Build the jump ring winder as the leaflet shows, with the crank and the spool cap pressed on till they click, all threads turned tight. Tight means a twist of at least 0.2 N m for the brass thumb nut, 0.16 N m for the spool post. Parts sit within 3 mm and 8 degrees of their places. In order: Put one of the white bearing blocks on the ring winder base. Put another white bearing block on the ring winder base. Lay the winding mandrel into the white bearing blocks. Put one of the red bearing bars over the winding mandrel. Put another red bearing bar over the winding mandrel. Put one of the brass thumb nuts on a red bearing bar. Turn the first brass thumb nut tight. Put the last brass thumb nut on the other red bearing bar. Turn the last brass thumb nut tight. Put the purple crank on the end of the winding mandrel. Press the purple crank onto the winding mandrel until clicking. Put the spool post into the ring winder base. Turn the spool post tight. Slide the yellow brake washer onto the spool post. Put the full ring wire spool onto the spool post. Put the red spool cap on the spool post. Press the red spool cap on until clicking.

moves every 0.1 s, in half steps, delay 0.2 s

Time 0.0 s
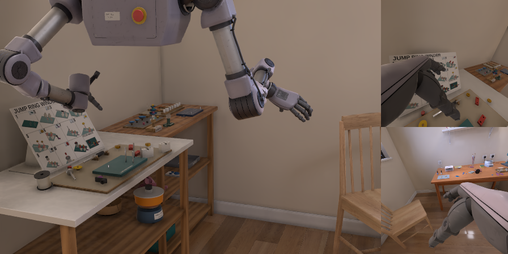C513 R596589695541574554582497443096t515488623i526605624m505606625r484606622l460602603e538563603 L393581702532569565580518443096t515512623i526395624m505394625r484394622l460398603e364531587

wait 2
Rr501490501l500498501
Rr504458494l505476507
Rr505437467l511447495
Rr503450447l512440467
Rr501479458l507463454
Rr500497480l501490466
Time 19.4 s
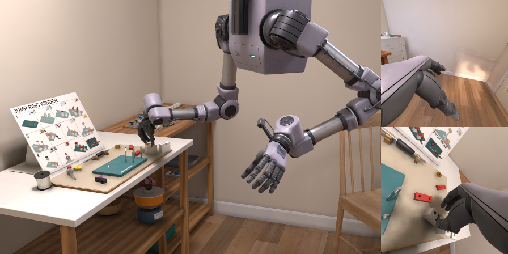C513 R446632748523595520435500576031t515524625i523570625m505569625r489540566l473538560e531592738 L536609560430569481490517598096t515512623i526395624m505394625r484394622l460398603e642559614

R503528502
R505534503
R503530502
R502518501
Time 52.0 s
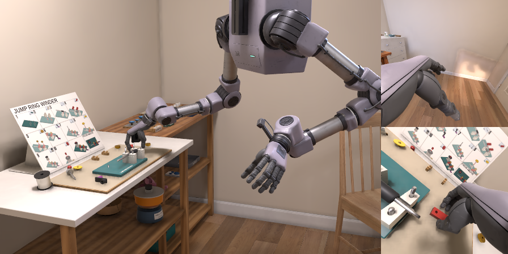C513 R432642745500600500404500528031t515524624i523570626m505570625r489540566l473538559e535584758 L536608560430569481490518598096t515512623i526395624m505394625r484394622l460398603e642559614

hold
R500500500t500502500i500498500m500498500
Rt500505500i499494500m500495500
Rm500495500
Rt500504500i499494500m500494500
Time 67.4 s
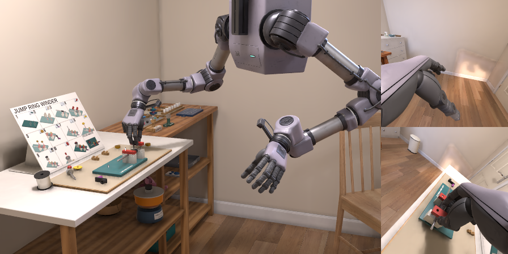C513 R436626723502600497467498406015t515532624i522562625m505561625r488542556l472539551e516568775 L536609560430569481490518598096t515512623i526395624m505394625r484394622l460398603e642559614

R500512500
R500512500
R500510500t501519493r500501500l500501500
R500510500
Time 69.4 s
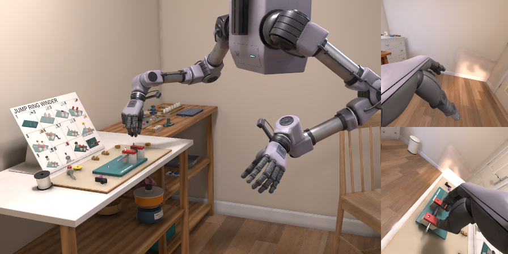C513 R436615723501600497467498406029t514525624i522569625m505568625r488542561l473538556e514559783 L536609560430569481491517598096t515512623i526395624m505394625r484394622l460398603e642559614

hold
hold
hold
B496500500
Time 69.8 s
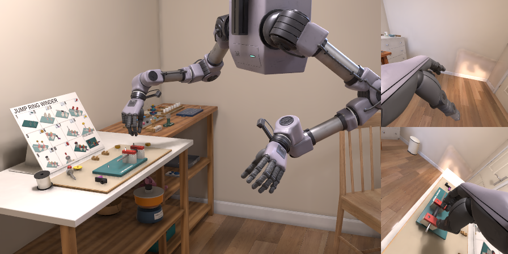C513 R436615723502600497467498406029t515525624i522569625m505569625r489540566l473538559e514558783 L536609560430569481490518598096t515512623i526395624m505394625r484394622l460398603e642559614

B483499498
B467499496
B456499495
B454499495
B462499496
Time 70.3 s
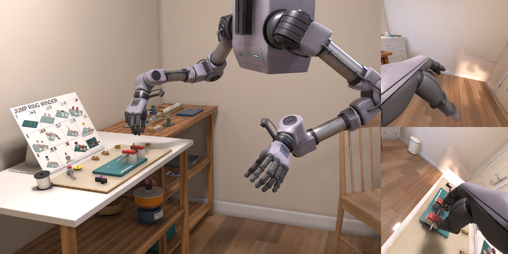C513 R442615725502600497466498406029t515525624i522569625m505569625r489540566l473538559e520558786 L540608562430569481491518598096t515512623i526395624m505394625r484394622l460398603e647559616

B479499498
hold
hold
hold
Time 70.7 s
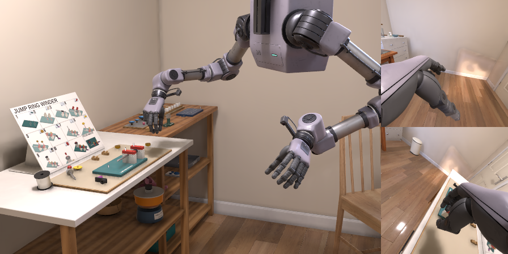C513 R458615733502600497465498406029t515525624i522569625m505569625r489540566l473538559e536558792 L555609569430569482492517598096t515512623i526395624m505394625r484394622l460398603e661559620

hold
hold
hold
R493506526504500509500t500497500i500503500m500504500
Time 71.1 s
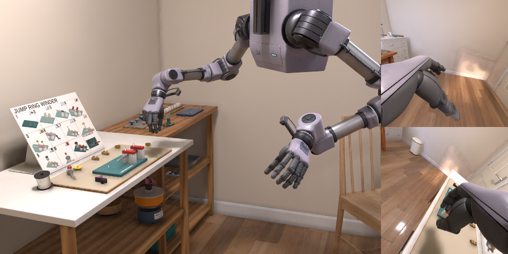C513 R457615732502600497465498406029t515525624i522569625m505569625r489540566l473538559e535558791 L554609568430569482492518598096t515512623i526395624m505394625r484394622l460398603e661559620

R486512555509500520500
R480518589512502529500i500503500
R474524604514502535500
R471532617512502529500
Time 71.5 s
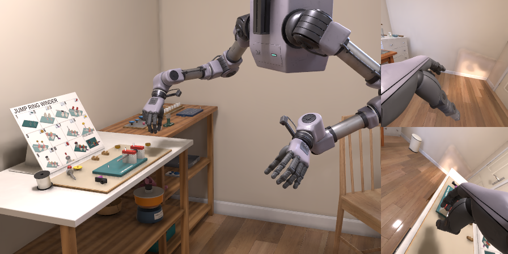C513 R455616738495600500465498406034t515523624i523571625m505572625r489540566l473538559e536553795 L554608568430569482492517598096t515512623i526395624m505394625r484394622l460398603e661559620

R469540617510502518500
R462546620502502497500
R460550616493502477500
R466548592489500469500
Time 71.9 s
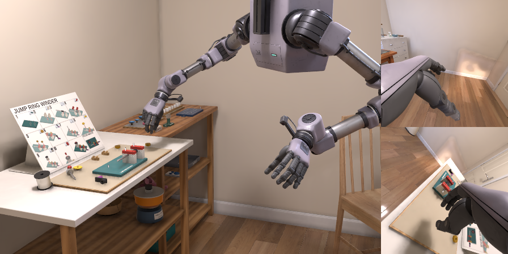C513 R449622761476597508464499407036t515522624i523573625m505572625r489540566l473538559e535537803 L554609568430569482492517598096t515512623i526395624m505394625r484394622l460398603e661559620

R475544569489500472500
R480544561492500476500
R484544551496500483500
R489542533
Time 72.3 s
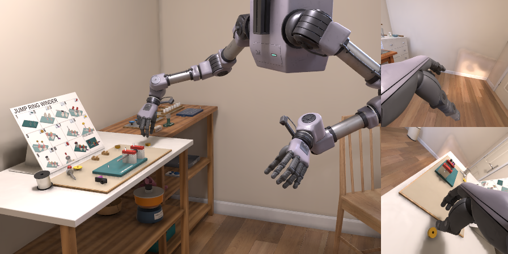C513 R442632781493600502463499407036t515522624i523573625m505572625r489540566l473538559e526555790 L554608568430569482492518598096t515512623i526395624m505394625r484394622l460398603e661559620

R496526514
hold
hold
hold
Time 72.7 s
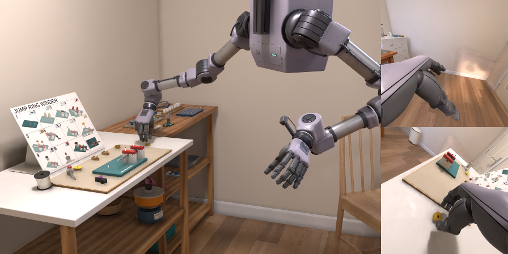C513 R440640788500600499463499407036t515522624i523573625m505572625r489540566l473538559e511559778 L554608568430569482492518598096t515512623i526395624m505394625r484394622l460398603e661559620

R500500500
hold
R500508500
R499518497497500501500
R498526496
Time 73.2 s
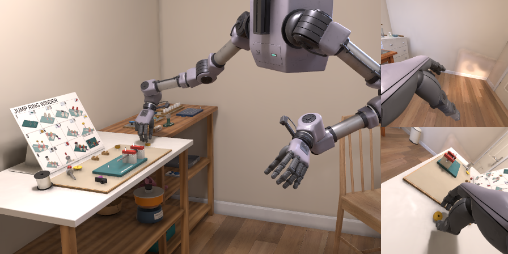C513 R440640788500600500463500407036t515522624i523573625m505572625r489540566l473538559e511559778 L554609568430569482492518598096t515512623i526395624m505394625r484394622l460398603e661559620

R498526499
R499518497
hold
hold
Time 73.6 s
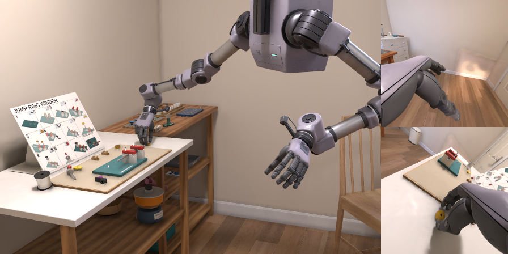C513 R440645788500600499463499407036t515522624i523573625m505572625r489540566l473538559e504558773 L554609568430569482492518598096t515512623i526395624m505394625r484394622l460398603e661559620

hold
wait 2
Rt500502500i500499500m500498500
Rt500504500i500496500m500495500
hold
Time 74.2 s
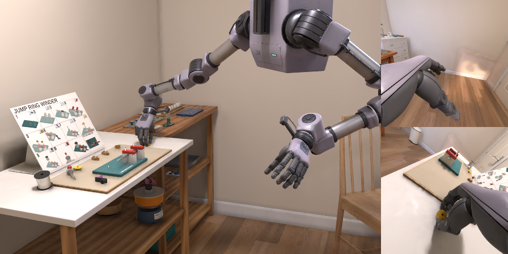C513 R440645788500600499463499407036t515522624i523573625m505572625r489540566l473538559e503558772 L554609568430569482492518598096t515512623i526395624m505394625r484394622l460398603e661559620

Rt500503500i500496500m500495500
Rt500503500i500496500m500495500
Ri500496500m500495500
Rt500503500i500496500m500495500
